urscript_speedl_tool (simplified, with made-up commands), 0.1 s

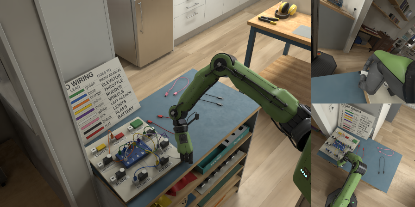R 103 1047 807, 10 99 -11, 7 -11 -99, 2, tips 18 34 105, 19 58 108, 7 44 66, -10 41 58. Base. Camera 1941, -3 66 75, 100 4 0

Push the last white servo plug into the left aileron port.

speedl(in_tool([0.004, 0.007, -0.040, -0.08, 0.06, -0.04]), a=5)
rq_move(255)
set_thumb([0.000, 0.000, 0.000])
set_index([0.000, 0.000, 0.000])
set_middle([0.000, 0.000, 0.000])
set_ring([0.000, 0.009, -0.011])
set_base([0.000, 0.000, 0.00])
